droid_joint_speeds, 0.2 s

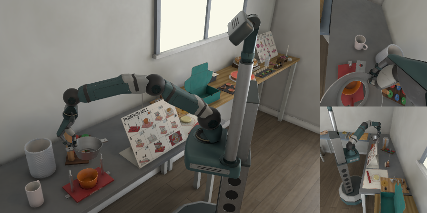R joints -25 48 53 67 14, 639 299 216, -43 -4 -90, 88 21 -43, 0, tips 15 41 123, 23 51 125, 6 51 125. Torso joints 569. Base. Camera 5 1279 1039, 20 -85 -48, -97 -24 2

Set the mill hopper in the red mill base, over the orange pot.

[-0.18, 0.32, -0.17, -0.19, -0.42, 1.00, 0.000, 0.000, 0.000, 0.000, 0.000, 0.000, 0.000, 0.000, 0.000, 0.000, 0.000, 0.000, 0.00]
